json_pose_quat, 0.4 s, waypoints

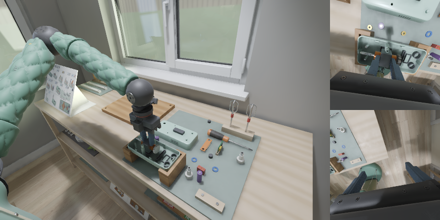R 564 -478 317, 0 0 -100, 0 -100 0, 110. L 540 47 119, 0 1 -100, 9 -100 -1, 29. Base. Camera 263 -335 553, 60 59 -54, 67 -74 -7
{"right": {"position": [0.564, -0.478, 0.317], "rotation": [0.001, -1.000, 0.000, 0.001], "gripper": 0.110}, "left": {"position": [0.540, 0.047, 0.119], "rotation": [0.003, -0.999, -0.044, 0.000], "gripper": 0.029}, "base": [0.000, 0.000, 0.000]}

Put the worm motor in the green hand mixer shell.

{"left": {"position": [0.540, 0.048, 0.111], "gripper": 0.000}}
